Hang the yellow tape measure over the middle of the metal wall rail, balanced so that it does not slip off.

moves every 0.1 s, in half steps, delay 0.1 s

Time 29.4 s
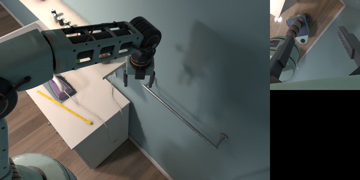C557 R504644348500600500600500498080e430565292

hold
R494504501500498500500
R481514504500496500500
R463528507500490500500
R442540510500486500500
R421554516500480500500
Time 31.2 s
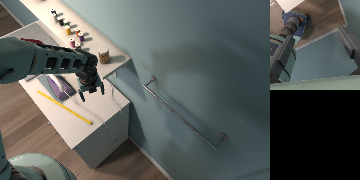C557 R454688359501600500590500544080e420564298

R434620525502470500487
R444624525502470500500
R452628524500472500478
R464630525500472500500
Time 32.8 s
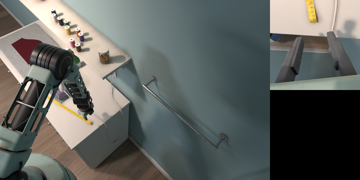C557 R435776373500600500551500586040e432623354

R500570500
R500544502
R500522500
hold
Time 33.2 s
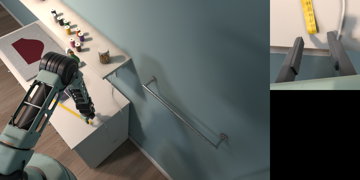C557 R434789373500600500551500586040e432636358

hold
hold
R498500500
R496504501
R494506501
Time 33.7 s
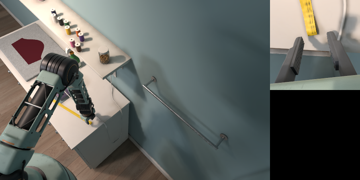C557 R434791373500600500551500586040e432637359

R492510501
R490510501
R490510503
R490510503
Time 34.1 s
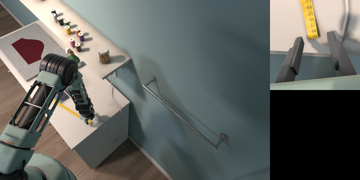C557 R433792374500600500551500586040e431638359

R492510503
R490510503
R490510503
R490510503
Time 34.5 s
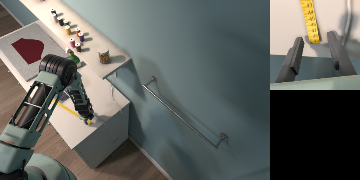C557 R431794374500600500551500586040e429640360

R490510503
R490510501
R490510501
R490510503500500498500
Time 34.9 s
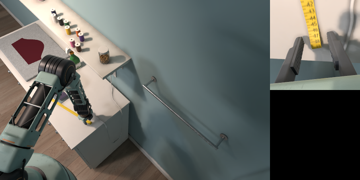C557 R430796375500600500551500586040e428642361

R494510503
R496512501
R498514500
R500514498
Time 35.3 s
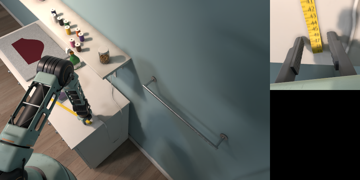C557 R428798375501600500551499586040e425644362

R500514498
R500514500
R500514500
R500500500
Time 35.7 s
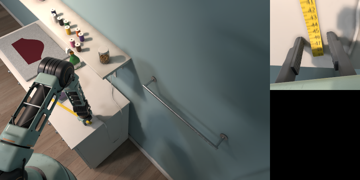C557 R428800375500600500551500586039e425646362

hold
hold
hold
hold
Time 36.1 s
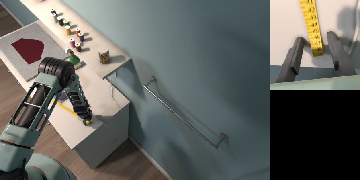C557 R428800375500600500551500586040e426646362

hold
R500500500500500500460
hold
hold
hold
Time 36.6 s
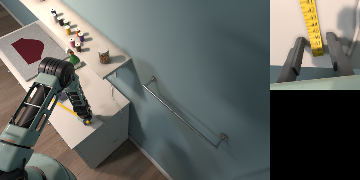C557 R428800375500600500551500586028e425646362

R500498500
hold
hold
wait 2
R500484500
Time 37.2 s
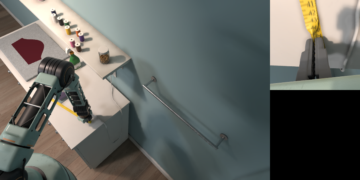C557 R428800375500600500551500586002e425646362

R500466500
R500440500
R500420498500502500500
R500396500500504500500
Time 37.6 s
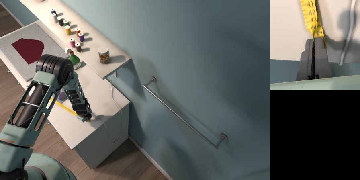C557 R428794375501600500551499586002e425641362

R500376500500508500500
R500364500498510500500
R500360498498514500500
R500360498498516502500
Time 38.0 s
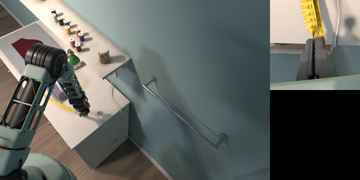C557 R428773375501600500554499584002e425623357

R500358500500520502500
R500358500500524502500
R500358500500526500500
R500358500498530500500
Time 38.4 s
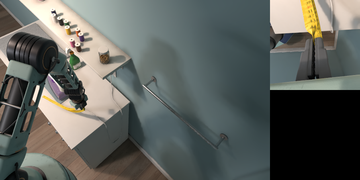C557 R429750375500600500564500577002e425603346

R500358500498532500500
R500358500498536500500
R500360500500538500500
R500360500500540500500
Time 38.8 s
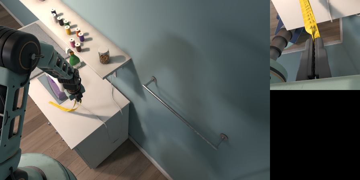C557 R429726375501600500577500564002e422585332

R500360500500538500500
R500358500500538502500
R500358500500538502500
R502358498500540502500
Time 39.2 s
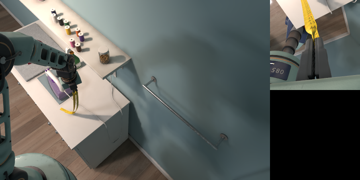C557 R429703375500600500589500545002e416572317

R502360498498540500500
R506362497498538500500
R509364495498538500500
R517368492500538500500
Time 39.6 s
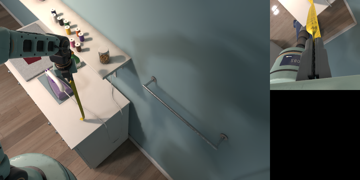C557 R429680375500600500597500524002e410564303

R524374487500540500500
R533382482500540500500
R539392479500540500500
R550404474500538500500
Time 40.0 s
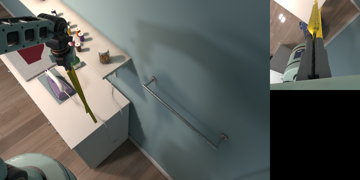C557 R433659373500600500600500502002e407560292

R559416470498538500500
R569424465498538500500
R576432462500538500500
R587436457500538500500
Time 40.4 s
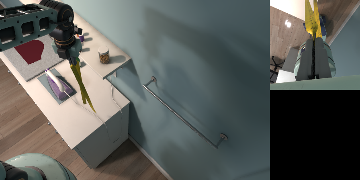C557 R443645368500600500598500480002e406559286

R594438450500540500500
R600440447500540500500
R606440446500540500500
R609442444500536500500
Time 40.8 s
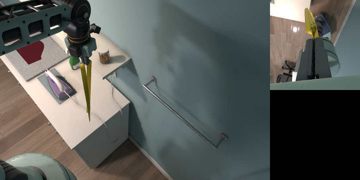C557 R458635360500600500591500458002e408558282

R611440442498534500500
R613442441498530500500
R613442441498528500500
R609448444500524500500
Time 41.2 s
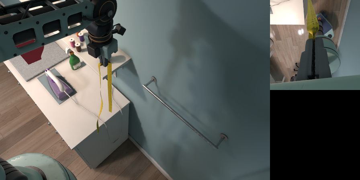C557 R477625351500600500581500442002e411559283

R602454447500522500500
R591464452500518498500
R583474457500516498500
R572484463500512498500
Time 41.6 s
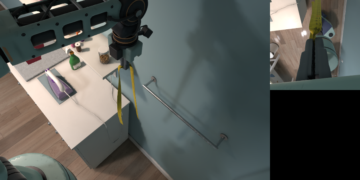C557 R494617342500600500573500432002e417560286

R563492466500510500500
R554498473
R546500476
R535500483
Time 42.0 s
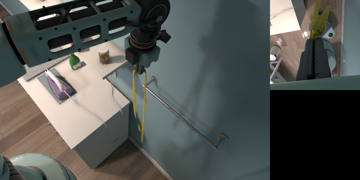C557 R504616337499600500570500428002e423562289

R524500485
R513500492
hold
hold
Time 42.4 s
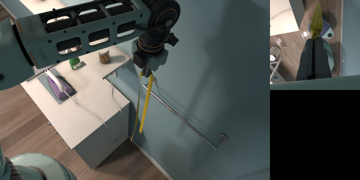C557 R508616335500600500570500428002e426563290

hold
hold
hold
hold
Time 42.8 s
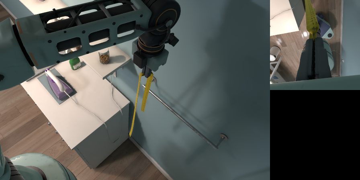C557 R508616335500600500570500428002e426563290

hold
hold
hold
hold
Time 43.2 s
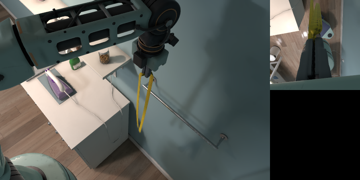C557 R508616335500600500570500428002e426563290

hold
hold
hold
hold
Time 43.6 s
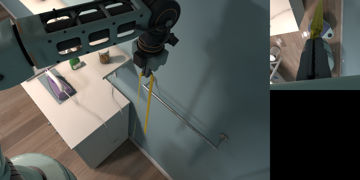C557 R508616335500600500570500428002e426563290

hold
hold
hold
hold
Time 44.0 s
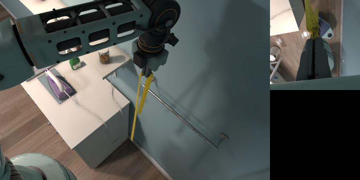C557 R508616335500600500570500428002e426563290

hold
hold
hold
hold
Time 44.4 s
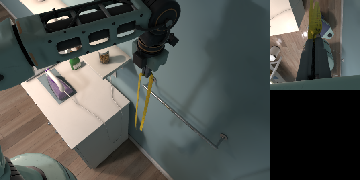C557 R508616335500600500570500428002e426563290

hold
hold
hold
hold
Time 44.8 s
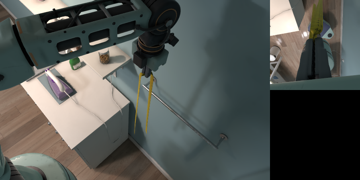C557 R508616335500600500570500428002e426563290

hold
hold
hold
hold
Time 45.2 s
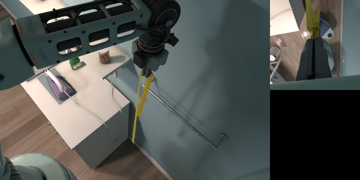C557 R508616335500600500570500428002e426563290

hold
hold
hold
hold
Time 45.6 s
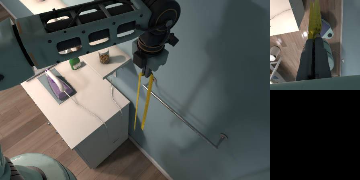C557 R508616335500600500570500428002e426563290

hold
hold
hold
hold
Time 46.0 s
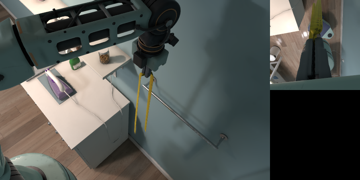C557 R508616335500600500570500428002e426563290

hold
hold
hold
hold
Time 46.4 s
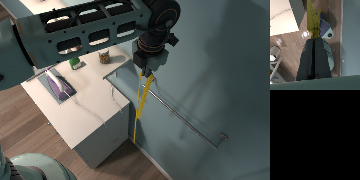C557 R508616335500600500570500428002e426563290

hold
hold
hold
hold
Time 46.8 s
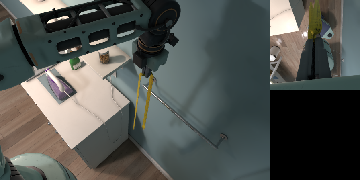C557 R508616335500600500570500428002e426563290

hold
hold
hold
hold
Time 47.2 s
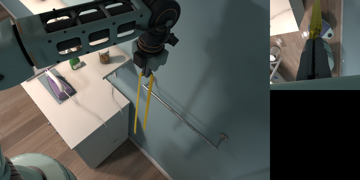C557 R508616335500600500570500428002e426563290

hold
hold
R506488499502500498500
R512476498505500497500
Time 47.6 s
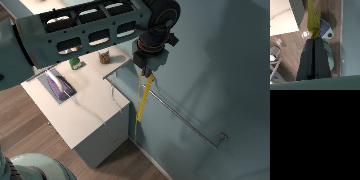C557 R508616335500600500570500428002e426563290

R521458497507500493500
R529446498510500489500
R536430499512500485500
R545418498514500484500
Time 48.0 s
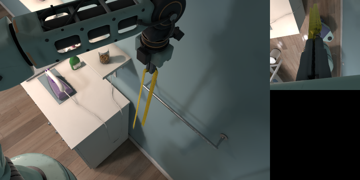C557 R512609334504600504570500428002e426563289

R553414499519500482500
R561414500521500481500
R568422505523500477500
R576430508524500473500
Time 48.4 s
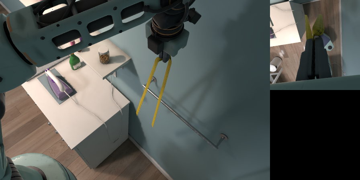C557 R520595334514598514570500429002e429564289

R583440513528500472500
R590450518528500470500
R594462525530500470500
R593470531530502470500
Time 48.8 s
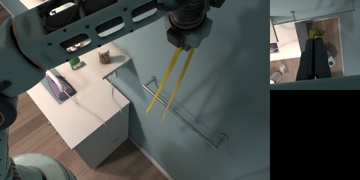C557 R534586337529591528570500429002e434566289

R586480536528502472500
R578484537526500473500
R572488538521500477500
R564492537519500478500
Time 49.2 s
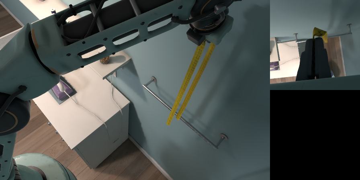C557 R548582342543580541570500428002e439568289

R555494538517500482500
R546494534516500484500
R538496529514500488500
R531496526510500489500
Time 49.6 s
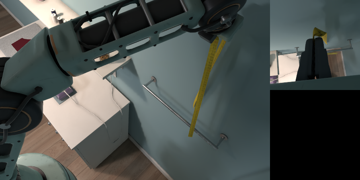C557 R558581348550571549570500429002e443570290

R523502521507500493500
R516510516505500495500
R509534509505502497500
R504556503
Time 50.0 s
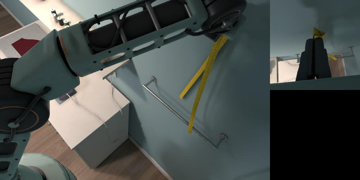C557 R562582352553567552570500429002e445571291

R500572500502500498500
R498578498502500498500
R498584498503500496500
R499592496
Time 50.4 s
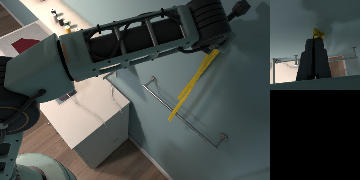C557 R562593352554566553570500428002e442569290

R497602495503500496500
R496614497
R499628496503500496500
R499636496503500496500
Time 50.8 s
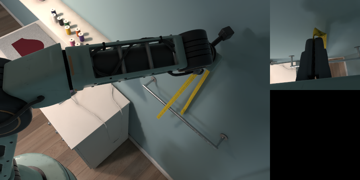C557 R562611352555564554570500429002e440568288

R497640495505500497500
R497642495
R497642495504500499500
R499642496503502496500
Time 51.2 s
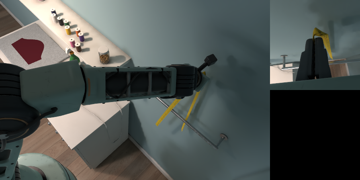C557 R561634352556562555570500429002e443569286

R499632496503502496500
R496622497503500496500e570534447
R497604495e573538435
R496588497502500498500e564536446
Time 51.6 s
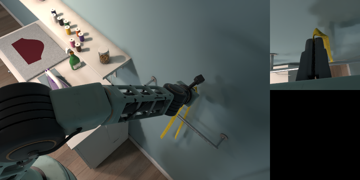C557 R561656351558560556570500428002e452573280

R496572497e544528476
R496564497502500498500e522520517
R496562499e512516544
R500572498e509518566
